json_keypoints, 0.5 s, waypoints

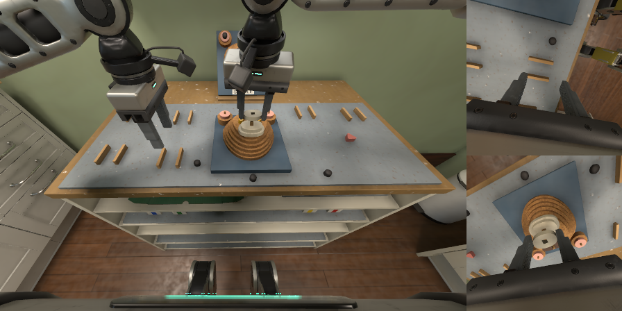R 418 -44 144, 15 -3 -99, 16 99 0, 41. L 380 160 119, 0 0 -100, -100 1 0, 58. Base. Head 0 50. Camera 117 0 352, 64 0 -77, 0 -100 0
{"right": {"points": [399.9, -41.0, 262.6, 413.3, -74.1, 144.1, 422.9, -14.2, 143.9]}, "left": {"points": [380.2, 160.0, 239.1, 341.4, 160.0, 119.0, 419.2, 159.5, 119.1]}, "base": [0.0, 0.0, 0.000], "head": [0.001, 0.872]}

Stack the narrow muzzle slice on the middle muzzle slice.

{"right": {"points": [400.6, -41.9, 244.9, 417.1, -55.4, 126.3, 420.4, -34.7, 126.3]}, "left": {"points": [380.2, 160.0, 239.1, 341.4, 160.0, 119.1, 419.2, 159.5, 119.2]}}
